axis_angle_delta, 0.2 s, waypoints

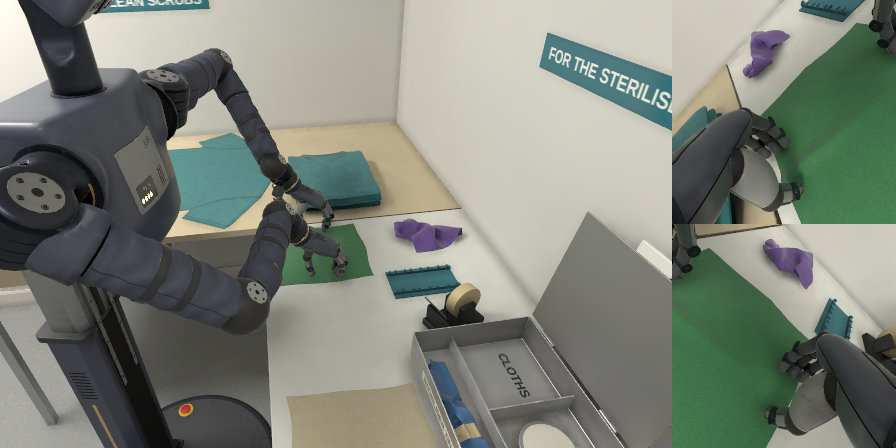R 398 223 872, 0 1 -100, 93 36 0, 43, tips 14 18 124, 21 76 125, 4 76 126, -13 76 122, -28 79 110. L 353 417 872, 0 0 -100, -100 -9 0, 43, tips 15 -18 124, 21 -76 125, 4 -76 125, -13 -77 122, -28 -79 109. Base. Camera 496 -663 1611, -6 83 -56, 100 6 -1

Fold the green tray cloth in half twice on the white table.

right position: 0.0 0.0 0.0; gripper: 5.0; thumb: 0.0 -0.4 0.0; index: 0.0 0.3 0.0; middle: 0.0 0.3 0.0; ring: 0.0 0.3 0.0; little: 0.0 0.3 0.0
left position: 0.0 0.0 0.0; gripper: 5.0; thumb: 0.0 0.4 0.0; index: 0.0 -0.3 0.0; middle: 0.0 -0.3 0.0; ring: 0.0 -0.3 0.0; little: 0.0 -0.3 0.0
base: 0.0 0.0 0.0
